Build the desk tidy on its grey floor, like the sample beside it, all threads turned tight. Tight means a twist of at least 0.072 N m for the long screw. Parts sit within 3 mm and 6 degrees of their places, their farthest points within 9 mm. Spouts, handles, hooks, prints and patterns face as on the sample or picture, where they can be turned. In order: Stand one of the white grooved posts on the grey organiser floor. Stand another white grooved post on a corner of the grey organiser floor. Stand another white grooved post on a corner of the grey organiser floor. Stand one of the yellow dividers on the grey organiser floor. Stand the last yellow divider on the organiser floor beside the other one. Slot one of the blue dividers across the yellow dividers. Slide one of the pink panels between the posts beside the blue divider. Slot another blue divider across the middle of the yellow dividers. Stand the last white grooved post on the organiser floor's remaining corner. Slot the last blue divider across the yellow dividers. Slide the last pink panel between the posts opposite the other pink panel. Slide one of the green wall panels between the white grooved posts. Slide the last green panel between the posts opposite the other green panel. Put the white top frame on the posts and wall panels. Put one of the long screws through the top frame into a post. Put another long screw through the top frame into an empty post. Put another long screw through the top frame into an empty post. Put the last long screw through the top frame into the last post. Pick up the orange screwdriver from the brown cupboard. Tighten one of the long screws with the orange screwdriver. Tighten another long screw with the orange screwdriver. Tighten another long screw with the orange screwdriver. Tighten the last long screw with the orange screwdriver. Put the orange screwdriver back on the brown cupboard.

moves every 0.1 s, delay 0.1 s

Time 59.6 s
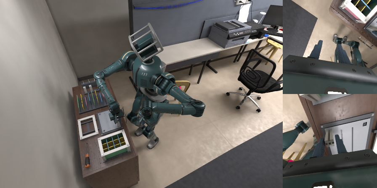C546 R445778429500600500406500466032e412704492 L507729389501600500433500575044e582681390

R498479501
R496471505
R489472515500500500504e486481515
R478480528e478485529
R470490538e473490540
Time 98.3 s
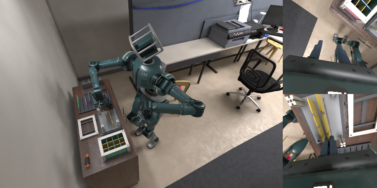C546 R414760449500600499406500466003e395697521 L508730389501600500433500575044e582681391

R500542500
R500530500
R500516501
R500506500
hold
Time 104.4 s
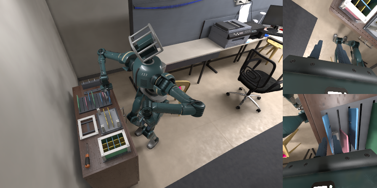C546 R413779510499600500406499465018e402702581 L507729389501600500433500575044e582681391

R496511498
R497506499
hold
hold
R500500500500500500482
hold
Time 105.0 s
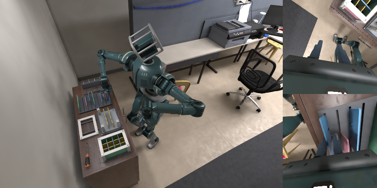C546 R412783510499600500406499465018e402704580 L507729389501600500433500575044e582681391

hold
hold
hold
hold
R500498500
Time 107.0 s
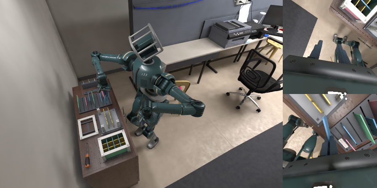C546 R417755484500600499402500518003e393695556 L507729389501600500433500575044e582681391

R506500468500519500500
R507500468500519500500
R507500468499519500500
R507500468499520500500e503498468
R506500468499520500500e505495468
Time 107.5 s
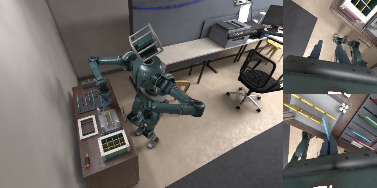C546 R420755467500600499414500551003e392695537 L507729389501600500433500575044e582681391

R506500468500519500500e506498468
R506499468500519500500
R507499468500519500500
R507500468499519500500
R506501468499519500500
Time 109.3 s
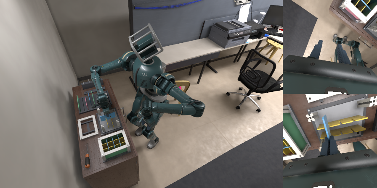C546 R425761434501600500466500594003e402699505 L507729389501600500433500574044e582681391

R501510500e501501499 Le500501500
R501515500
R500520500
R499521500
R500522500
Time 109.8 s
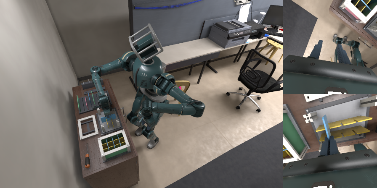C546 R425768435500600499466501594003e402701504 L507729389501600500433500575044e582682391

R500522500
R500520500
R500517500
R500513500
R500508500
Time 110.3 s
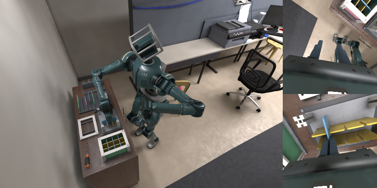C546 R425779435499600499466501594003e403707504 L507729389501600500433500575044e582682391

hold
hold
R500501500500500500511
hold
hold
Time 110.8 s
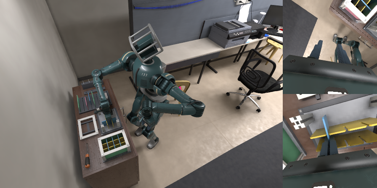C546 R425781435500600499466501594006e404708504 L507729389501600500433500575044e582682391

hold
R500498500
R500492500
R500485501
R499476504500498500500e496483503
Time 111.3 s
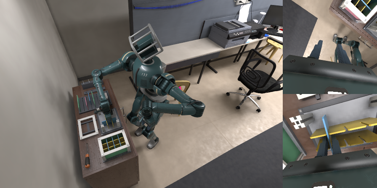C546 R425780435500600499466501594014e403708504 L507729389501600500433500574044e582682391

R497471509500496500504
R493475519500490500500
R490485528500485500500
R488492533501482500500
R488496534501481500500
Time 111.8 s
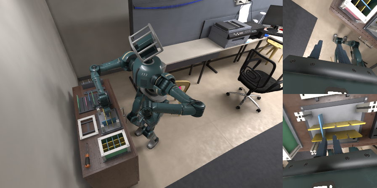C546 R423768442499600499453501588018e399700512 L507730389501600500433500575044e582681390

R488499535500481500500
R488501535500482500500
R488501535501482500500
R488500535501481500500e494495535
R488500535501481500500e496495535
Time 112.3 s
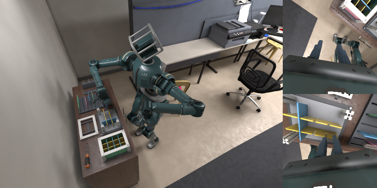C546 R417767461499600499426500567018e393699531 L507729389501600500433500575044e582681391

R488500535500481500500e498496536
R488500534500481500500
R488500534500482500500
R488500535501482500500
R488500535501481500500
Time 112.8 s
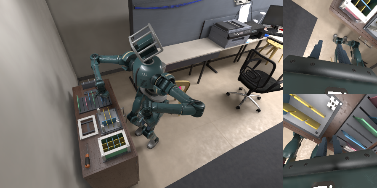C546 R411767480499600498407500537018e392698551 L507729389501600500433500575044e582681391

R488500535501481500500
R488500534500481500500
R487500535500481500500
R488500535500481500500
R488501535501481500500
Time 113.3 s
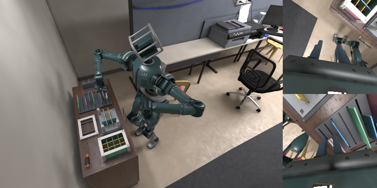C546 R405767500499600499400499502018e398698573 L507729389501600500433500575044e582681391

R488502534501481500500
R489504532500483500500
R490507528500485501500
R493511519501490501500
R497512509501495500500
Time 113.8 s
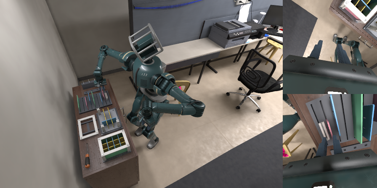C546 R399768518499600499405499470018e408698590 L507729389501600500433500575044e582681391

R498508503500498500500
hold
hold
hold
R499505498
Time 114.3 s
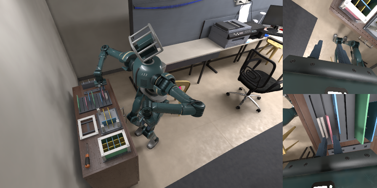C546 R398772520499600499406499466018e409699592 L507729389501600500433500574044e582681391

R497511497
R498516498
R499517499
R502515501
R504511502
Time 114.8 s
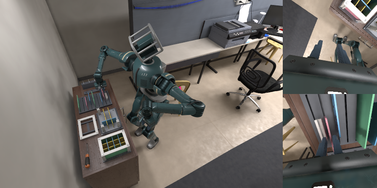C546 R397778520499600500406499466018e408700590 L507729389501600500433500575044e582681391

R503506501
hold
R500500500
R500500500500500500482
hold
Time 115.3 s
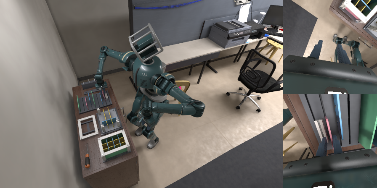C546 R398781520498600500406498465018e407700589 L507729389501600500433500575044e582681391

hold
hold
R500499500
R500493500
R500483500
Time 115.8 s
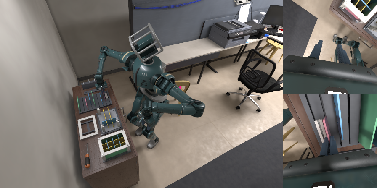C546 R398780520499600500406499466003e407700589 L507729389501600500433500575044e582681391

R500469500
R500457499
R502451496501502500500
R504452490501505499500
R508462478500510499500e486489481 Le500500500
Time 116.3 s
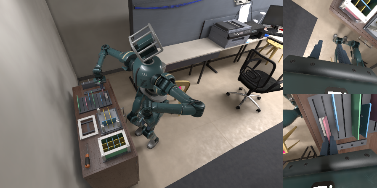C546 R399760519499600500405499468003e410698592 L507729389501600500433500574044e582681391

R511475467500516500500
R513486461500519500500
R515494459500519500500
R515498459500519500500
R514500460499519500500
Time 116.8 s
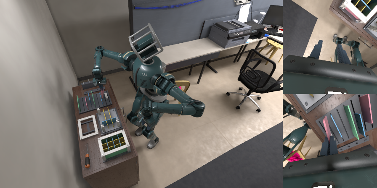C546 R404750502499600500400499494003e399693576 L507729389501600500433500574044e582681390

R514500460499519500500e488493456
R514500460499519500500e491493455
R514500459500520500500e493494455
R515500459500520500500e496496455
R515500460499519500500e500497455
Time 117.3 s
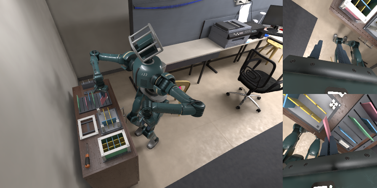C546 R412750477500600500406500533003e393690551 L507729389501600500433500575044e582681390

R514500460499519500500
R514499460499519500500
R514500460500519500500
R514500459500519500500
R514500460499519500500
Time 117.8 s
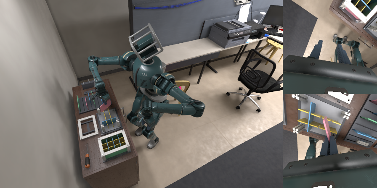C546 R420750455500600500423500564003e394689527 L507729389501600500433500575044e582681390

R515500460499519500500e514496463
R515500460499519500500
R514500459500519500500
R513502461500519500500
R512505465499517500500
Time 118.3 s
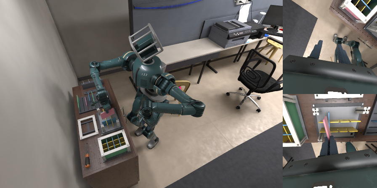C546 R427750433501600500451500587003e402689505 L507729389501600500433500574044e582681390

R510510471499513500500
R506514483499508500500
R502515494
R500509500
hold
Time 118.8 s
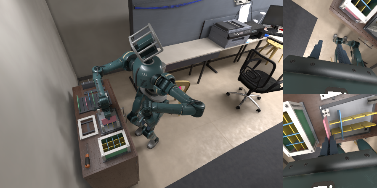C546 R430756423500600499466501594003e409693494 L507729389501600500433500575044e582681390

R499500500
hold
hold
R500502501
R500504501
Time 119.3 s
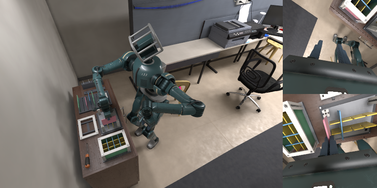C546 R430757423500600499466501594003e409693494 L507729389501600500433500575044e582681390

R500505500
R500505500
R500505500
R500505500
R500505500
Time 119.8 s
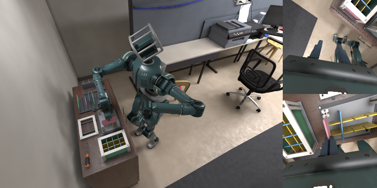C546 R430759423500600499466501594003e409695494 L507729389501600500433500574044e582681390

R500505500
hold
hold
hold
R500504500
R500509500
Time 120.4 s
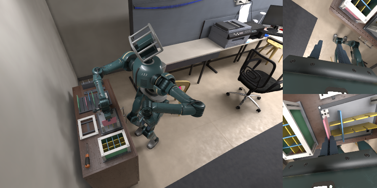C546 R430761423500600499466501594003e409696494 L507729389501600500433500575044e582681390

R500516500e501504498
R500520500
R500522500
R500522500
R500520500
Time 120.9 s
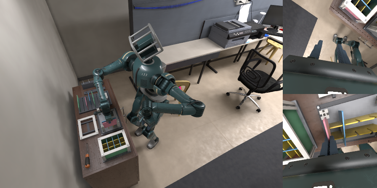C546 R430770423500600499466501594003e410699493 L507729389501600500433500575044e582681390

R500519500
R500514500
R500509500
R500503500
hold
